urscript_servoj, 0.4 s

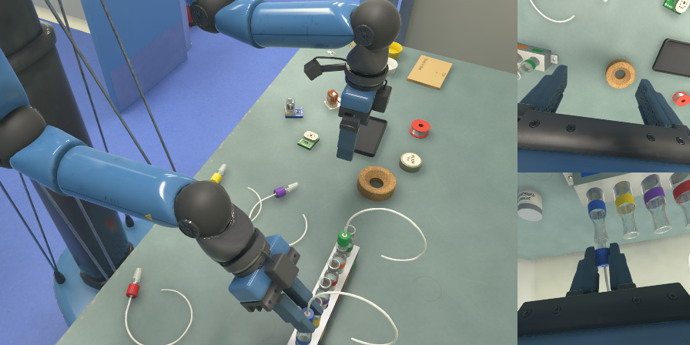R joints 0 0 95 -3 -50 4, 593 -223 136, 71 -4 -70, 5 100 0, 19. L joints -11 22 86 0 -108 11, 552 124 182, 0 0 -100, 0 100 0, 94. Torso joints 802. Camera 658 -525 767, -29 62 -73, 91 41 -1
servoj([-0.0001, -0.0035, 1.6569, -0.0472, -0.8651, 0.0706]) # right
rq_move(204) # right
servoj([-0.1922, 0.3775, 1.5044, -0.0001, -1.8822, 0.1922]) # left
rq_move(0) # left
set_torso([0.802])

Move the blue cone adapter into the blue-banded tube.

servoj([-0.0002, -0.0034, 1.6536, -0.0457, -0.8657, 0.0707]) # right
rq_move(161) # right
servoj([-0.1922, 0.3768, 1.5062, 0.0000, -1.8829, 0.1922]) # left
